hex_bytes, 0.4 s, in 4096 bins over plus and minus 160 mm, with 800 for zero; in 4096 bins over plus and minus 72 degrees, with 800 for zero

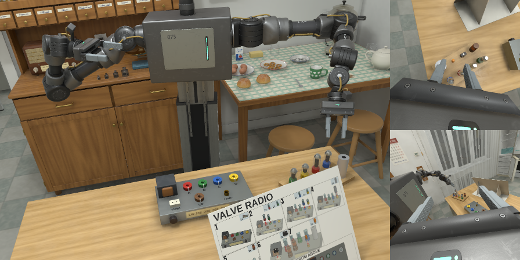R -325 389 1185, 96 7 -27, -27 2 -96, 110. L 465 715 1057, -13 80 -58, -97 1 23, 42. Base. Camera 912, -4 53 85, 100 7 0

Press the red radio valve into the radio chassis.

8017FC7FE80080080000040D7A87D78247DE7C99EB800800800
